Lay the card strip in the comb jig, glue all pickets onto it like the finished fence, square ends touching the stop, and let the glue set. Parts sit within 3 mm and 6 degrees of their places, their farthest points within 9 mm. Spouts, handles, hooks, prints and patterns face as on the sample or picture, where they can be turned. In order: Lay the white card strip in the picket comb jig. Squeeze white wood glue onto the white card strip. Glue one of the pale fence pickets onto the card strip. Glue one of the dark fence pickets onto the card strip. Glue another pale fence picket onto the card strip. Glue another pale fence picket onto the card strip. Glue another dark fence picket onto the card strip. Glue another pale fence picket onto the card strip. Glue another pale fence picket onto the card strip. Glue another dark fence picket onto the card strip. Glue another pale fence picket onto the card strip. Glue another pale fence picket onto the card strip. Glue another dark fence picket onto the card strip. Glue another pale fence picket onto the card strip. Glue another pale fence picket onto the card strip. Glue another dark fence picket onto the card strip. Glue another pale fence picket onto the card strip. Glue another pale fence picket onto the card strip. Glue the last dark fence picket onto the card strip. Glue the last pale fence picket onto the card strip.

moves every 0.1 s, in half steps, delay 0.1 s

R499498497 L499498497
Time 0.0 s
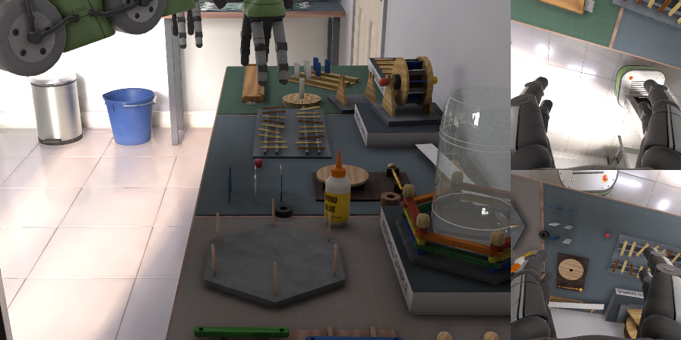C522 R505577549500600500478500597126t518426647i518574647m482574647r482426647e454538496 L460582648500600500522500402126t518574647i518426647m482426647r482574647e420545587

B500500497
B500501489
B501503477
B502504465
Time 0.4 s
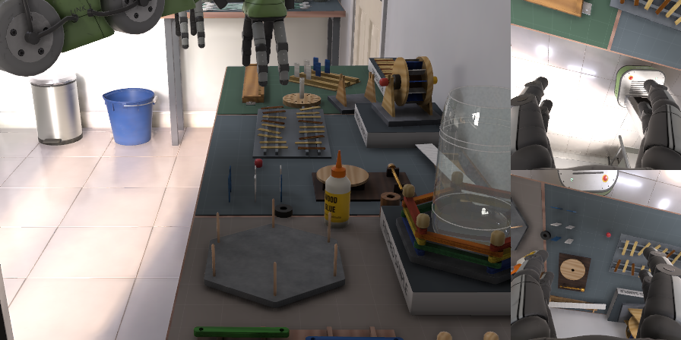C522 R506577546500600500481500598126t518426647i518574647m482574647r482426647e453538494 L464582646500600500519500402126t518574647i518426647m482426647r482574647e422545587

B502505454
B503505444
B503506436
B504507429
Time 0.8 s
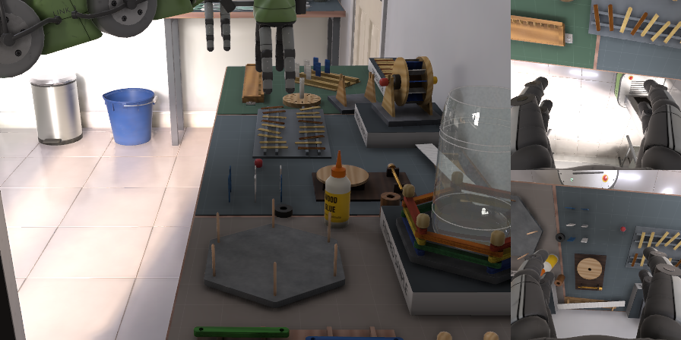C522 R511577531500600500496500600126t518426647i518574647m482574647r482426647e451538488 L485582637500600500504500400126t518574647i518426647m482426647r482574647e434545584

R497500497 B503508423
L496498499 B504508420
B504508418
B504508418
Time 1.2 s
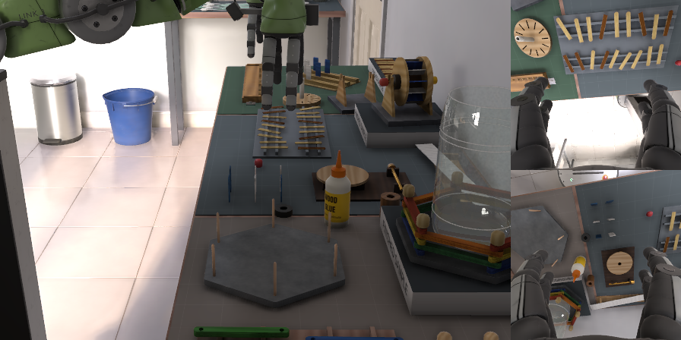C522 R513577508500600500519500598126t518426647i518574647m482574647r482426647e445538480 L512582617500600500481500402126t518574647i518426647m482426647r482574647e451545577

B504508419
B504508423
B503507428
B503507436
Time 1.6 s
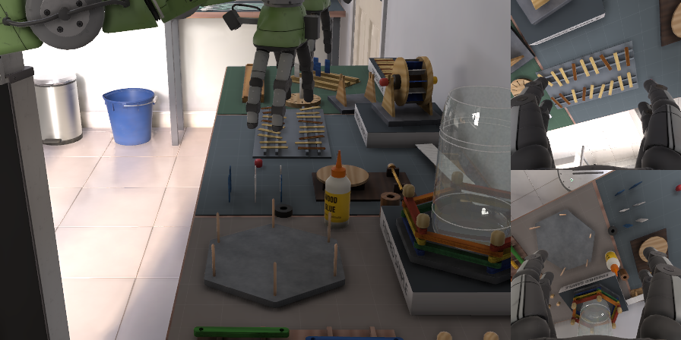C522 R510577485500600500540500592126t518426647i518574647m482574647r482426647e438538473 L534582592500600500460500408126t518574647i518426647m482426647r482574647e465545567

B503506444
B502505453
B501503463
B501502475
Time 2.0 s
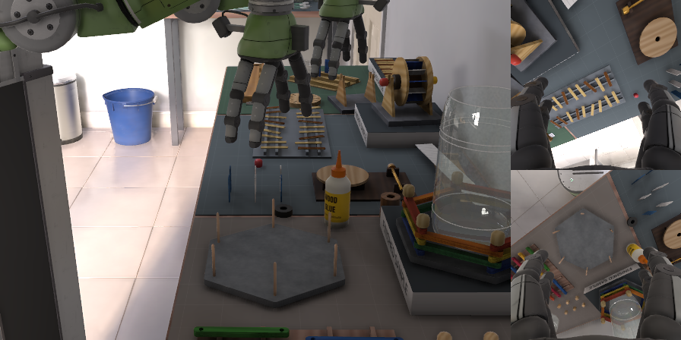C522 R506577472500600500553500585126t518426647i518574647m482574647r482426647e432538470 L544582574500600500447500415126t518574647i518426647m482426647r482574647e473545559

B501501487
hold
hold
hold
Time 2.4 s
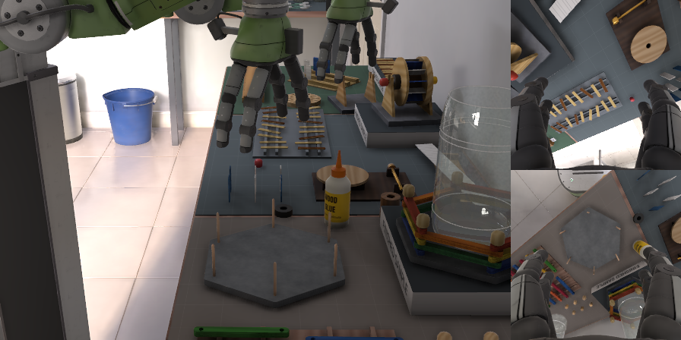C522 R505577470500600500555500584126t518426647i518574647m482574647r482426647e432538469 L546582571500600500445500416126t518574647i518426647m482426647r482574647e474545557

hold
hold
hold
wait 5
R494500495 L499500498t500499500i500501500m500501500r500499500
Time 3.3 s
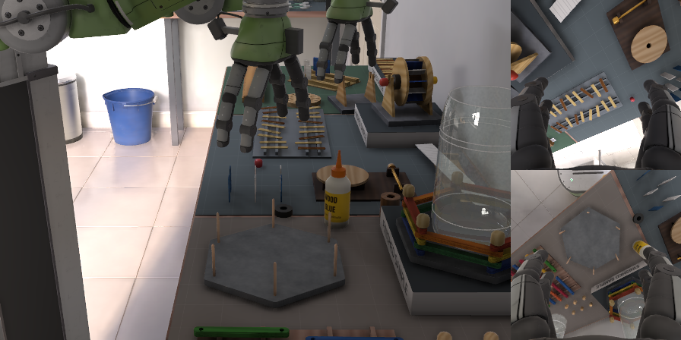C522 R505577470500600500555500584126t518426647i518574647m482574647r482426647e432538469 L546582571500600500445500416126t518574647i518426647m482426647r482574647e474545557

R486506481500502500500 L511508495500506500500t500494500i500506500m500506500r500494500
R475514464500506500500e482522489 L524516489500512500500t500489500i500512500m500512500r500488500e513504500
R467520451500508500500 L535522486500518500500t500489500i500511500m500511500r500489500
R463524444500512500500 L543528483500524500500t500491500i500511500m500511500r500489500
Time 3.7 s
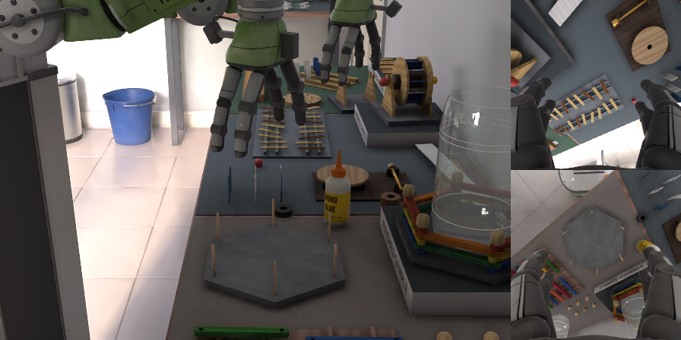C522 R502579465500600500557500582126t518426647i518574647m482574647r482426647e428541467 L549585570500600500441500419114t518565647i518436647m482436647r482564647e478546557

R455526432500520500500 L555538480499538498500t500494500i500511500m500511500r500489500
R445532418500528500500 L566548475499550498500t500495500i500511500m500511500r500489500
R441532411500532500500 L573554472499558498500t500495500i500511500m500511500r500489500
R438530408498534501500e459518481 L575556472499560498500t500493500i500511497m500511497r500489497e539516497
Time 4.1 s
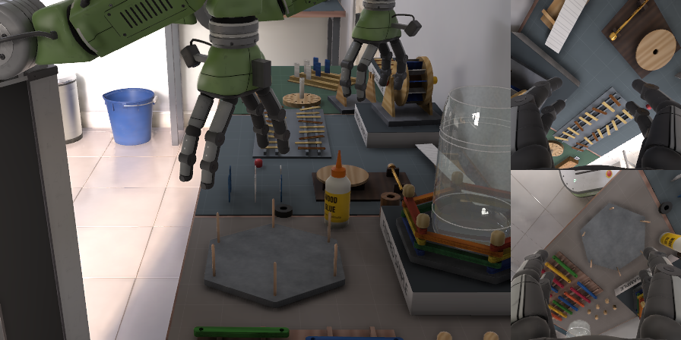C522 R493585450501600501569499572126t518426647i518574647m482574647r482426647e419547463 L562594565499600500420499440091t518556647i518449647m482449647r482551647e490550557

R440528407499536502500 L572558475501560496500t500492499i500511492m500511492r500489492
R438526408499536502500 L570558475501556498500t500491499i500512486m500512486r500488486
R438524408500536500500 L560558478499544498500t500491496i500512487m500512487r500488487
R440522407498536501500 L547554482499528496500t500491493i500504493m500504493r500496493
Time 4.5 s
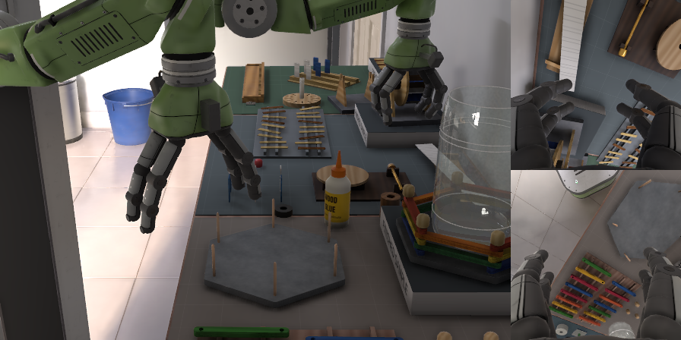C522 R480591431500600500585500553126t518426647i518574647m482574647r482426647e412551460 L577606560498600500403499476065t518546646i518465636m482465636r482535636e502551555

R440518407498536501500 L528544490499514496500t500491490i500504497m500504497r500497497
R437516406498536501500 L513528494t500488488r500498499
R437514406500536500500e491504476 L501514498t500490497i500505498m500505498r500495498
R437512406498536501500e497496484 L498504499501500498500t500503502i500501500m500501500r500499500e499514498
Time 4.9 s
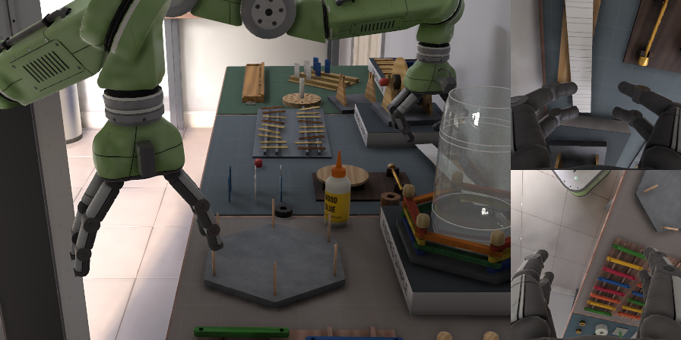C522 R468595411501600500596499529126t518426647i518574647m482574647r482426647e409553456 L583614558499600499401499485045t518531633i518470631m482470631r482530631e506551555

R437510406498536501500 Lt500502498
R439508405499536502500 Lt500499495r500501500
R441504405498532501500 Lt500496495
R440504409498528501500 L498498499t500496499i500508497m500508497r500492497
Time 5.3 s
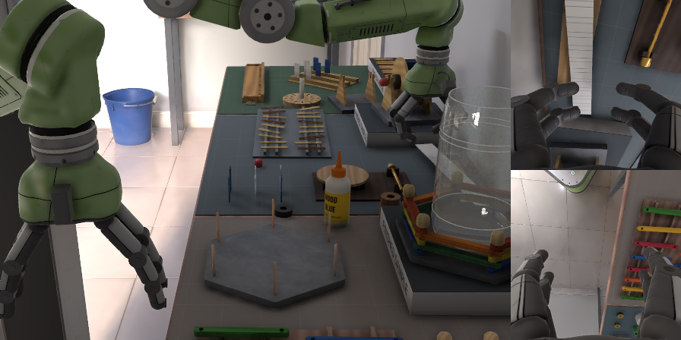C522 R456597392500600501600500503126t518426647i518574647m482574647r482426647e408553448 L583615558500600500401500485044t518531632i518471631m482471631r482529631e506553555

R445500420498520501500 Lt500500499i500500499m500500499r500500501
R456498434498512501500 Lt500499500i500498500m500498500r500502501
R463496446498508501500
R469496457
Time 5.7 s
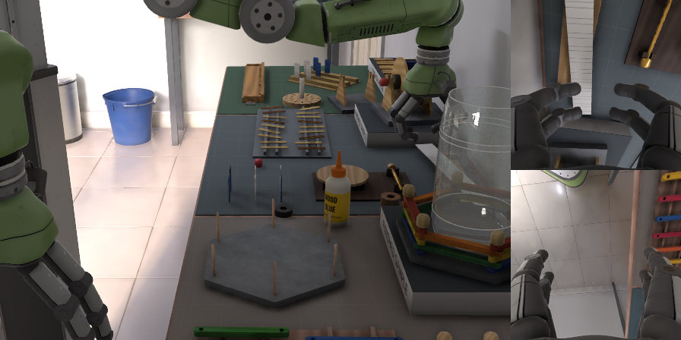C522 R446597376500600500600500490126t518426647i518574647m482574647r482426647e408552440 L583615558500600500401500485041t518529631i518472630m482472630r482528631e505553555

R482498474
R493498490
Lt500501500
hold
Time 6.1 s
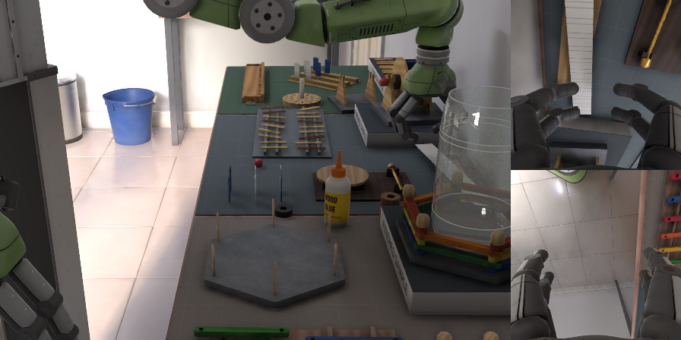C522 R443597371500600500599500489126t518426647i518574647m482574647r482426647e408552438 L583615558500600500401500485041t518528631i518471630m482471630r482529631e505553555

hold
hold
R496500501
L498496499
R496498501
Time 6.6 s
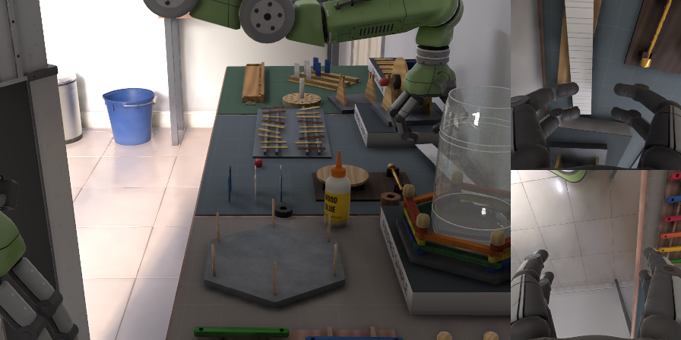C522 R443597371500600500599500489126t518426647i518574647m482574647r482426647e408552438 L583615558500600500401500485042t518529631i518471630m482471630r482529631e505553554

hold
hold
hold
L503504497
L511514495
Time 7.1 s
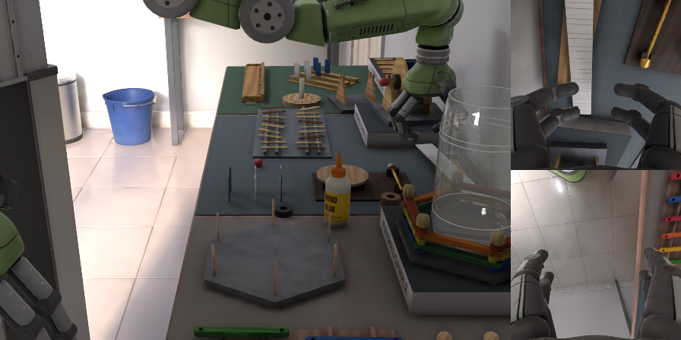C522 R442597371500600500599500489126t518426647i518574647m482574647r482426647e408552438 L583614558500600500401500485042t518529631i518471630m482471630r482529631e506553554

L522526489500502500500
L530534487
L524534489499502498500
L515530494499502498500
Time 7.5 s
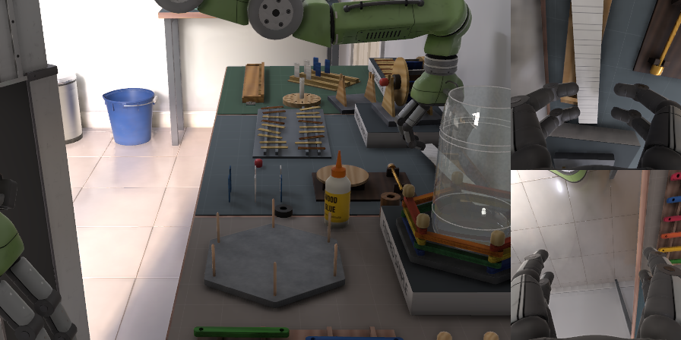C522 R442597371500600500599500489126t518426647i518574647m482574647r482426647e408552438 L588621555499600500401499486042t518529631i518471630m482471630r482529631e512550554

L505522496
L500514500
hold
L498500501
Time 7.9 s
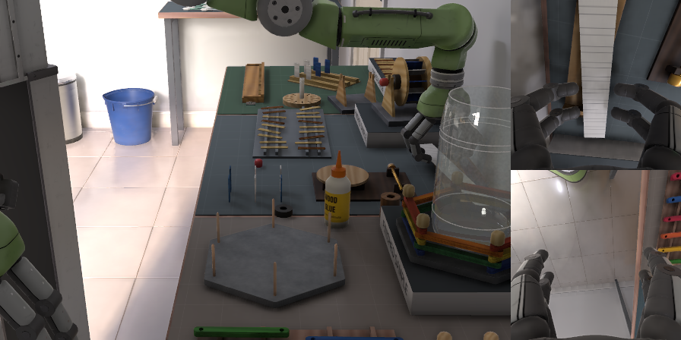C522 R442597371500600500599500489126t518426647i518574647m482574647r482426647e408552438 L589625555500600500401500487042t518529631i518471630m482471630r482529631e513550553

hold
hold
Lt500497500i500502500m500502500r500497500
Lt500494500i500505500m500505500r500495500
L496498501r500495500
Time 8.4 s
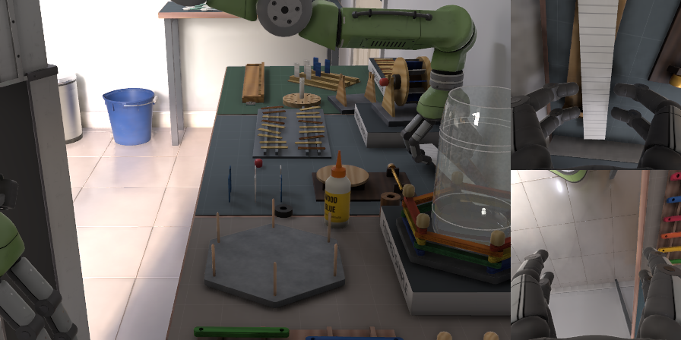C522 R442597371500600500599500489126t518426647i518574647m482574647r482426647e408552438 L590625555500600500401500487040t518528631i518472630m482472630r482528631e513550553

Li500505500m500505500r500495500
Lt500498500i500505500m500505500r500495500
Lr500495500
Lt500502500i500501500m500501500r500499500
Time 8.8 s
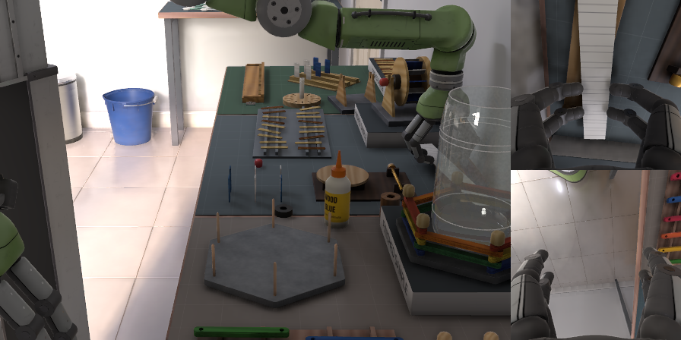C522 R442597371500600500599500489126t518426647i518574647m482574647r482426647e408552438 L589625555500600500401500487030t518523631i518477631m482477631r482523631e513550553

Lt500500498i500504498m500504498r500496497
L498498499t500499498i500505498m500505498r500494497
L498490501t500498499i500505498m500505498
L498476501
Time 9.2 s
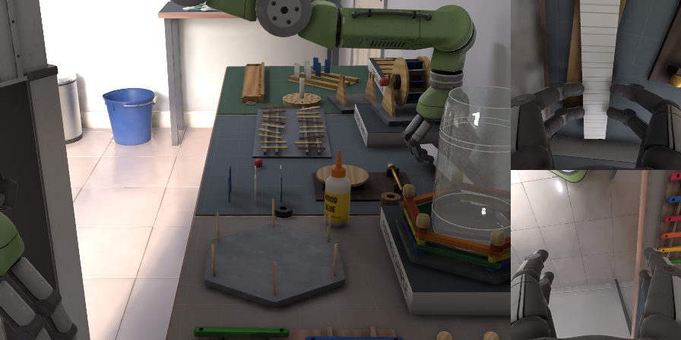C522 R442597371500600500599500489126t518426647i518574647m482574647r482426647e408552438 L589625555500600500401500487030t518524630i518478630m482478630r482523631e513550553

L498454501
L496434499
L494414500
L487404500
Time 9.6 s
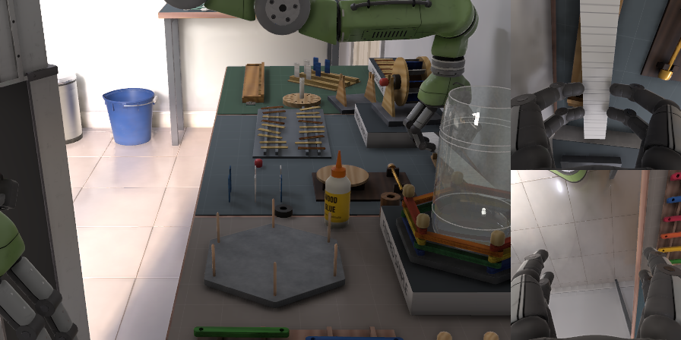C522 R442597371500600500599500489126t518426647i518574647m482574647r482426647e408552438 L589615555501600500401501487030t518524630i518478630m482478630r482523631e511548553

L465408500
L437422500e454504499
Re502500499 L412446499e435520498
L403462497
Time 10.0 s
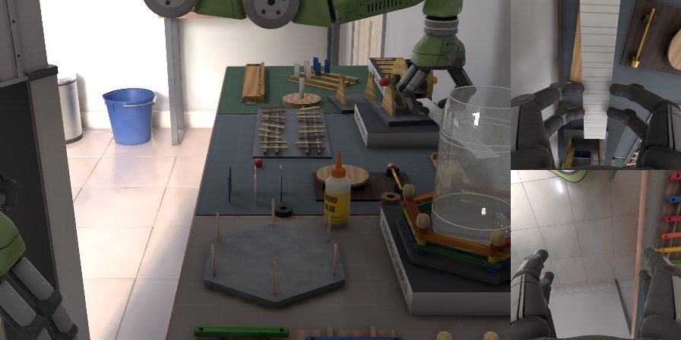C522 R443597371500600500599500489126t518426647i518574647m482574647r482426647e408552438 L581597555501600500401501487030t518524630i518478630m482478630r482523631e501548553

L403474497
L416478499
L439486499
L460492499
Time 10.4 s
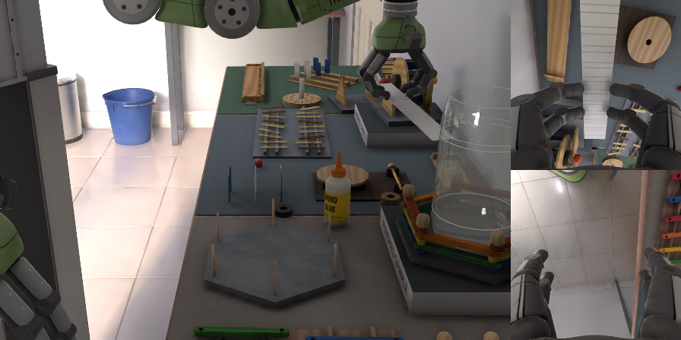C522 R442597371500600500599500489126t518426647i518574647m482574647r482426647e408552438 L563592554502600500401502487030t518524630i518478630m482478630r482523631e487551553

L481496499
hold
L499500502499500502500
hold
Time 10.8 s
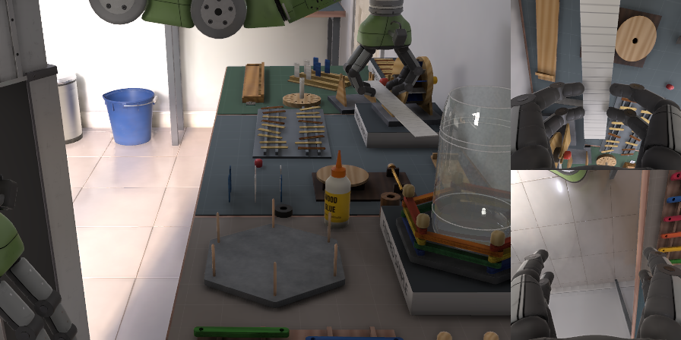C522 R442597371500600500599500489126t518426647i518574647m482574647r482426647e408552438 L560591554500600500401500487030t518524630i518478630m482478630r482523631e485550553

hold
hold
B495504502
B487511507
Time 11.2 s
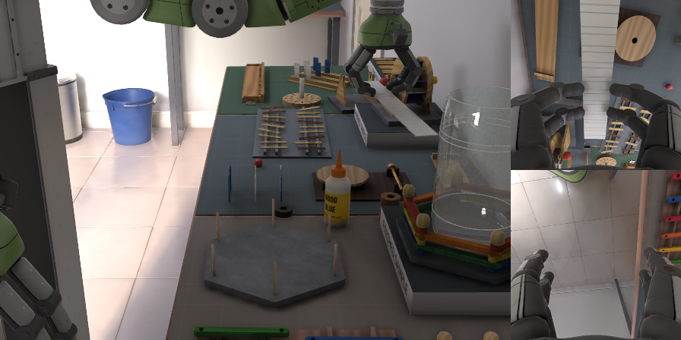C522 R442597371500600500599500489126t518426647i518574647m482574647r482426647e408552439 L560591554500600500401500487030t518524630i518478630m482478630r482523631e485550554

B477520513
B468527518
L495500514 B460533522
B454538526
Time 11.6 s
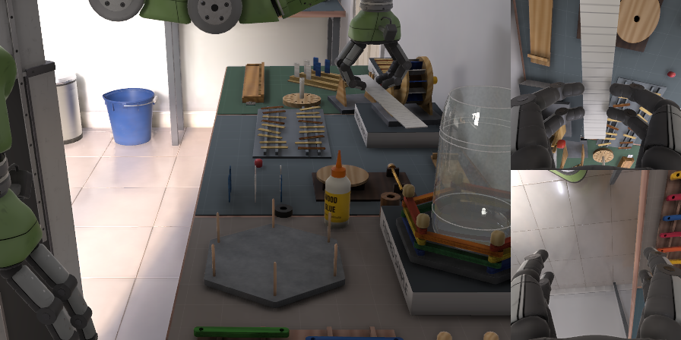C522 R445597385500600500600500493126t518426647i518574647m482574647r482426647e407552455 L554591573500600500401500483030t518524630i518478630m482478630r482523631e478550573

B450541528
B448543529
B448542529
B449541529
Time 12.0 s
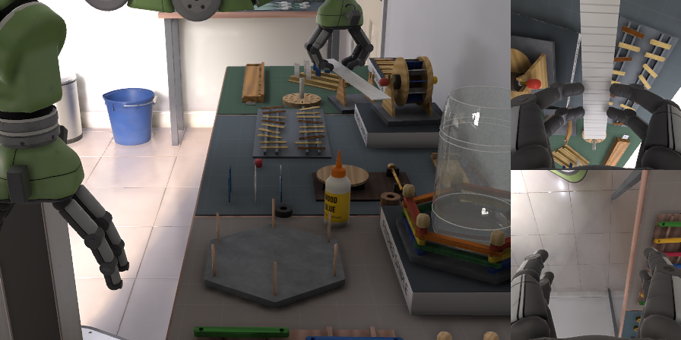C522 R447597416500600500600500501126t518426647i518574647m482574647r482426647e404552481 L541591611500600499403500475030t518524630i518478630m482478630r482523631e466550605

B452538527
B458535524
B465529520
B474522515
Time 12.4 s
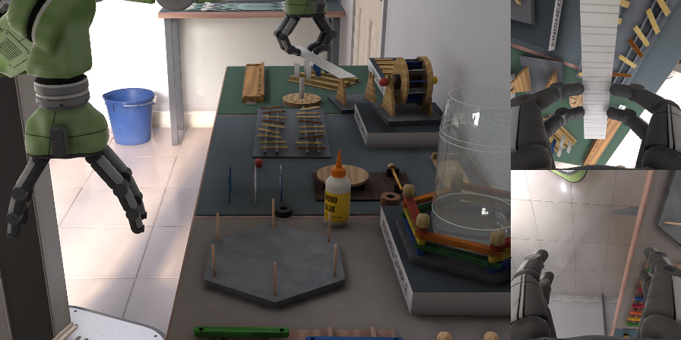C522 R447596443500600499600500509126t518426647i518574647m482574647r482426647e400552503 L526591645500600499405500468030t518524630i518478630m482478630r482523631e453550631

L502498494502500500500 B483514510
B493507505
hold
hold
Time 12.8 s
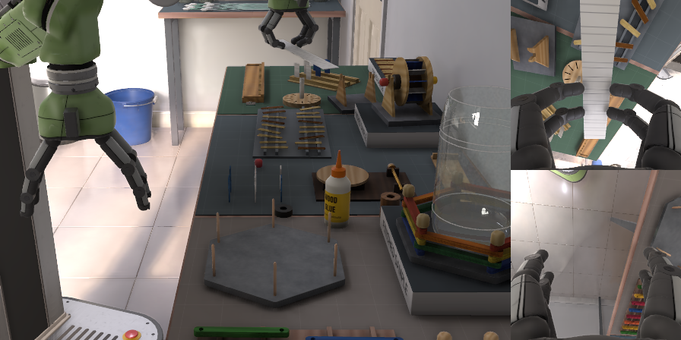C522 R446596452500600499599500511126t518426647i518574647m482574647r482426647e399552509 L520591656500600499406500466030t518524630i518478630m482478630r482523631e449550638

L500500498
hold
hold
hold
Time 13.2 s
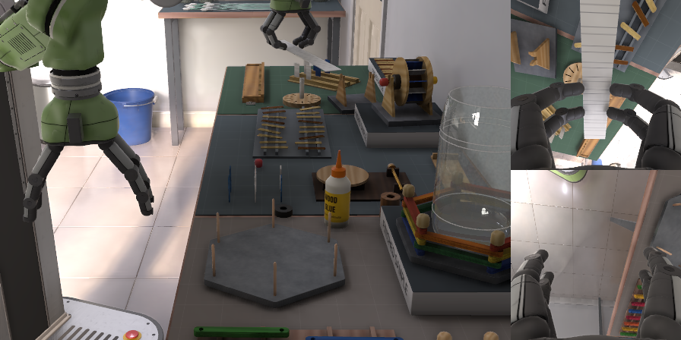C522 R447597451500600500599500511126t518426647i518574647m482574647r482426647e399552509 L521591655500600500406500466030t518524630i518478630m482478630r482523631e449550637

hold
hold
hold
hold
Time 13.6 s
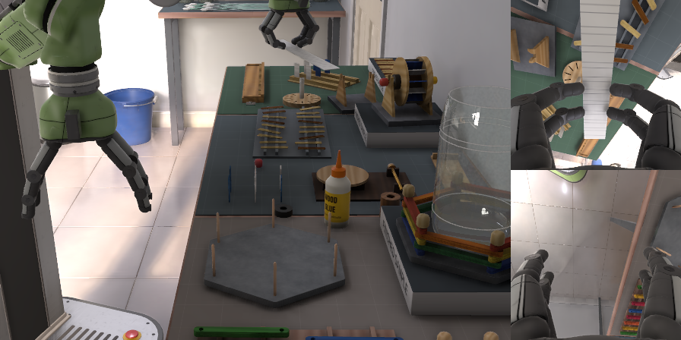C522 R447597451500600500599500511126t518426647i518574647m482574647r482426647e399552509 L521591655500600500406500466030t518524630i518478630m482478630r482523631e449550638

L493502512
L488506527
L479516549500502498500
L474522570500506496500
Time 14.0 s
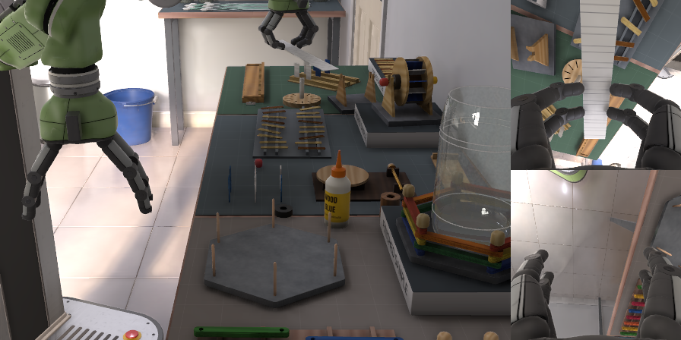C522 R447597451500600500599500511126t518426647i518574647m482574647r482426647e399552509 L520592658500600500406500466030t518524630i518478630m482478630r482523631e448552639

L467528586500512494500
L466530594502516492500
L464532596502516492500
L462532599502516492500
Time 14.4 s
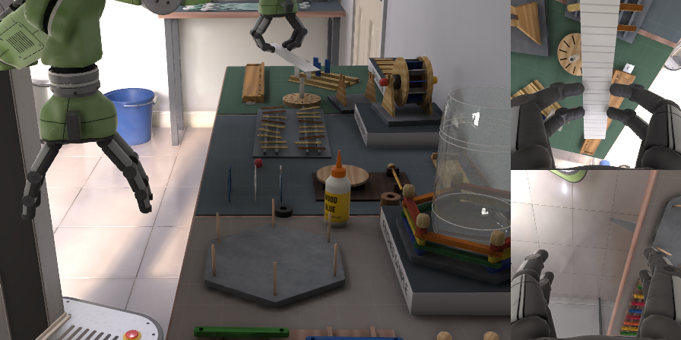C522 R447597451500600500599500511126t518426647i518574647m482574647r482426647e399552509 L513599676505600499403504474030t518524630i518478630m482478630r482523631e443558645

L462532597502518492500
L462534597503518492500
L464534596503518490500
L464534596503518490500
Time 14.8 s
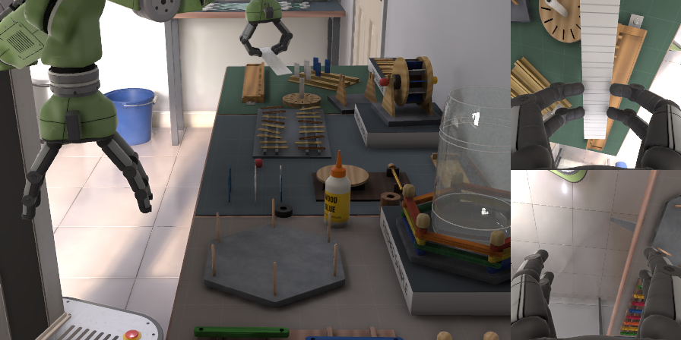C522 R447597451500600500599500511126t518426647i518574647m482574647r482426647e399552509 L506606696510599499401510486030t518524630i518478630m482478630r482523631e440562652

L464536594503518492500
L464538592505516492500
L467538584504512494500
L473536574504508496500
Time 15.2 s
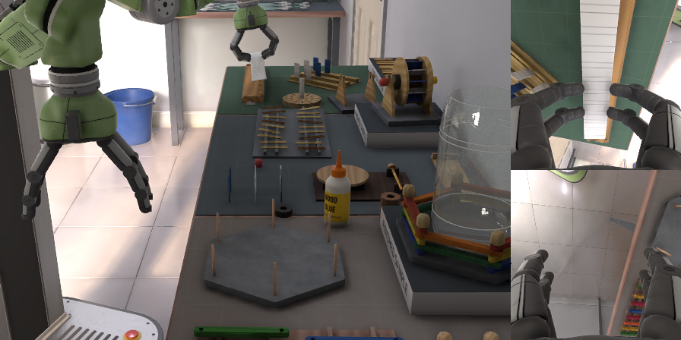C522 R447597451500600500599500511126t518426647i518574647m482574647r482426647e399552509 L499614716516599499401516499030t518524630i518478630m482478630r482523631e439564661

Re500498500 L481530551e500508526
L488524529
L495512508
hold
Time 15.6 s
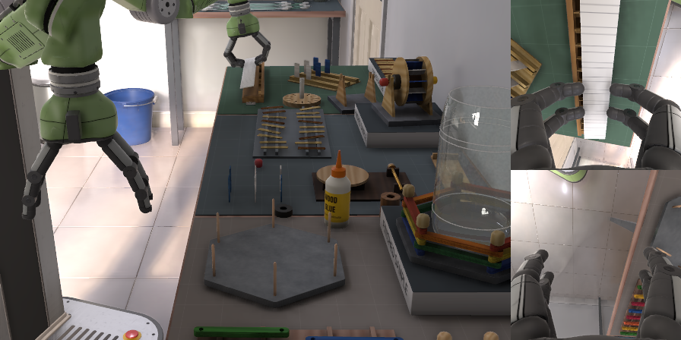C522 R447597451500600500599500511126t518426647i518574647m482574647r482426647e399552509 L496620725517599499402517501030t518524630i518478630m482478630r482523631e439565665

hold
hold
L500502506
L505508512
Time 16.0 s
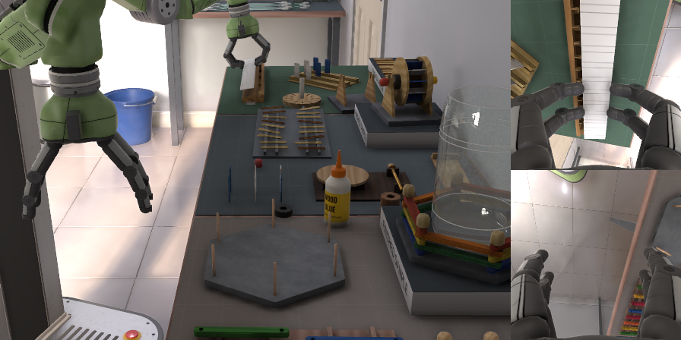C522 R447597451500600500599500511126t518426647i518574647m482574647r482426647e399552509 L496620726517598500402517501030t518524630i518478630m482478630r482523631e439565665

L505512514
L505514512500498500500
L502514508
L500510502
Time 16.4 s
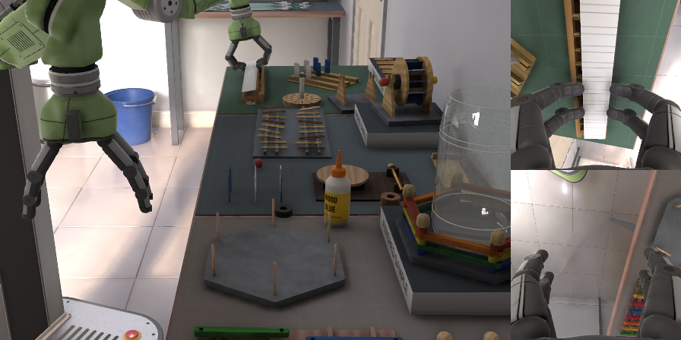C522 R447597451500600500599500511126t518426647i518574647m482574647r482426647e399552509 L497623728517599500401517500030t518524630i518478630m482478630r482523631e440564667

L498504498
hold
hold
hold
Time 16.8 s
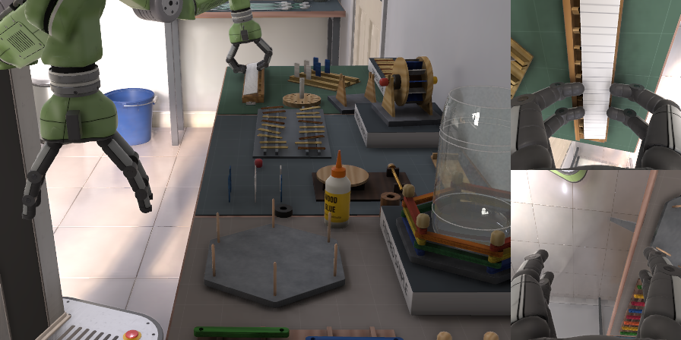C522 R447597451500600500599500511126t518426647i518574647m482574647r482426647e399552509 L497624729517599500401517500030t518524630i518478630m482478630r482523631e440565667

hold
L498498500
hold
L496498500
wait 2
Li500504498m500504498r500495498
Lt500499500i500501500m500501500r500498500
Lt500501500i500499500m500499500r500501500
Lt500502500i500498500m500498500
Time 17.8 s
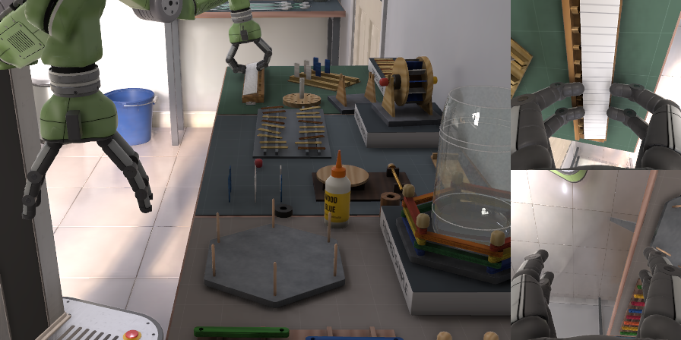C522 R447597451500600500599500511126t518426647i518574647m482574647r482426647e399552509 L497624729517599500401517500030t518524630i518478630m482478630r482523631e440565667

Lt500503500i500497500m500497500r500503500
Li500496500m500496500r500504500
Lr500503500
hold
